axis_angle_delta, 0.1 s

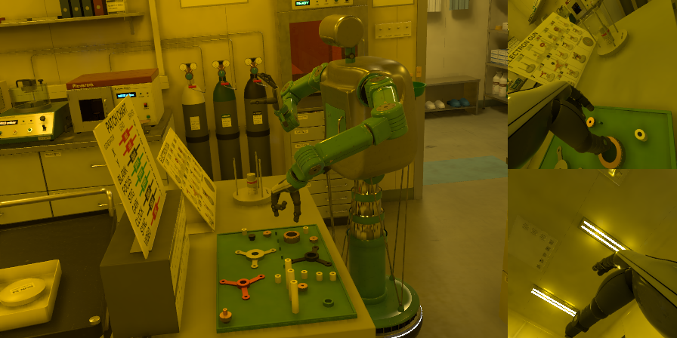R 376 -251 347, 93 0 36, -36 0 93, 96, tips 15 -12 123, 21 106 124, 4 106 125. L 491 466 75, 0 -1 -100, -58 81 -1, 38, tips 15 -10 124, 15 -83 125, 6 -43 75. Base. Camera 891 1845 702, -21 -93 -31, -97 24 -8

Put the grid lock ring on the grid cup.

right position: 0.0 0.0 0.0; thumb: 0.0 0.0 0.0; index: 0.0 0.0 0.0; middle: 0.0 0.0 0.0
left position: -0.2 3.1 -1.2; rotation: 0.18 -0.07 0.98 3.6; gripper: 3.8; thumb: 0.0 0.0 0.0; index: 0.0 0.0 -0.1; middle: 0.0 0.0 0.0
base: 0.0 0.0 0.0
